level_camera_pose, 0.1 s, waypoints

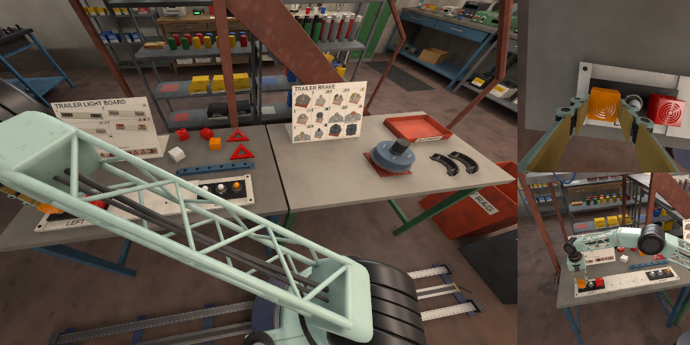R -812 587 336, 0 100 0, 99 0 14, 55. Base. Camera 675, 0 77 63, 100 0 0
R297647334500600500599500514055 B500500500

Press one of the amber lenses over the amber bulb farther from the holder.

R297649334500600500599500514046
